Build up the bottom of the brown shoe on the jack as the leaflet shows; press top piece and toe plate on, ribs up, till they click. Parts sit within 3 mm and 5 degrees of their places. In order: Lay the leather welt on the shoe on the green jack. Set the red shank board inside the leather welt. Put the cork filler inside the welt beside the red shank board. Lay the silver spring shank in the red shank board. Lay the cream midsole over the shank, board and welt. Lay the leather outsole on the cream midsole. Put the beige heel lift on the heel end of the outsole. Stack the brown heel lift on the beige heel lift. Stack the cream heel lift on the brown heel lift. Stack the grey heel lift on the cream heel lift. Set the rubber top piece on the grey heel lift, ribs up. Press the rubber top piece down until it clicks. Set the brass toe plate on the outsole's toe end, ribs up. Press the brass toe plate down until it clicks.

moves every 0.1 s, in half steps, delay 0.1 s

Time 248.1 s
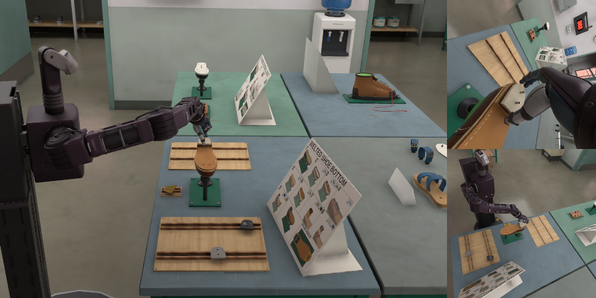C524 R486694707535594500497502600071t513497604i520581606m505581606r492534553l482533548e455645620

Rr500500502l500500501
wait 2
R499488502i500499500
R497474500
R498454490
R499444473
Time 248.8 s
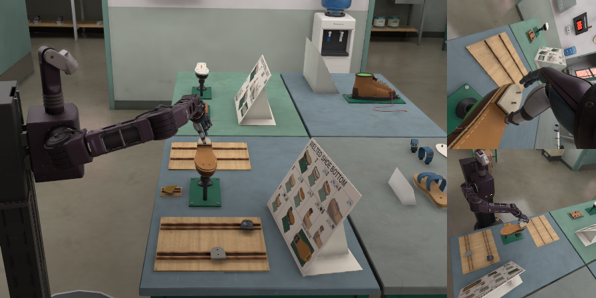C524 R486691707535594500497501600069t513498604i520580606m505581606r492534555l482533550e455644620

R504450443
R507462411502498501500e499482415
R511482388e495492394
R511496378
R510510377499498502500
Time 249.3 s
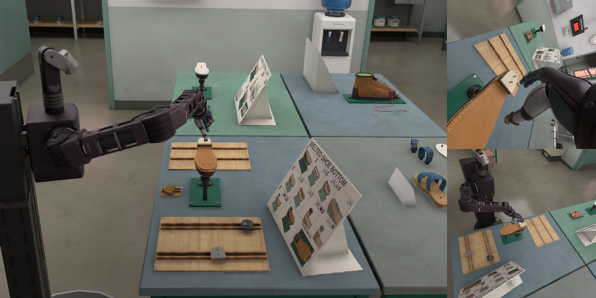C524 R489682685535594501496500600069t513498604i520580606m505581606r492534555l482533550e454640599

R510516377
R508522379499498504500e476526398
R510524380
R510526380500498503500
R510530380
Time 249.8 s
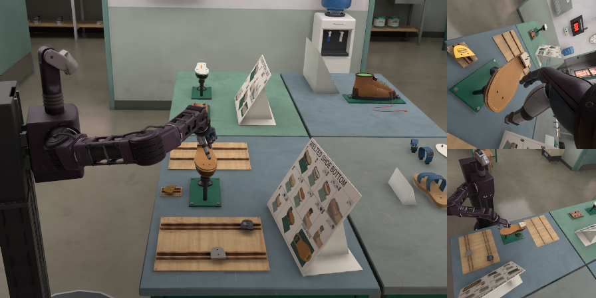C524 R492686658533594502495500600069t513498604i520580606m505581606r492534555l482533550e450645579

R510532380499498502500
R510532383e457528433
R512532384499498502500e457524440
R510534386500498503500
R509538384
